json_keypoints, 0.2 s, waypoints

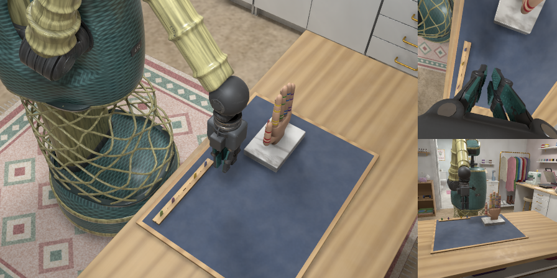R 635 -294 140, 0 -1 -100, 98 -17 0, 13. Camera 911 -982 1168, -26 56 -79, 90 43 1
{"arm": {"points": [634.5, -292.8, 260.0, 618.3, -291.5, 139.9, 650.8, -297.2, 140.0]}}

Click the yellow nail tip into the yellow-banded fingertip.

{"arm": {"points": [590.8, -314.4, 229.8, 574.7, -313.8, 109.7, 607.2, -319.6, 109.9]}}
